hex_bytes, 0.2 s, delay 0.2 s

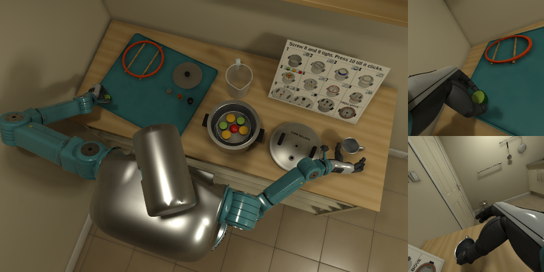R 529 1239 312, 55 45 71, 79 0 -61, 92, tips 15 -7 124, 21 101 125, 4 100 125. L -523 1320 616, 20 98 6, 30 0 -95, 20, tips 15 -23 124, 15 -70 125, 7 -45 63. Base. Camera 1395, -5 95 30, 100 5 0

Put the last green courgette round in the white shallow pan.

800800800800800800084800800800800800800800800800A0689A7177C57FF938F31800800800800800800800800800800800800
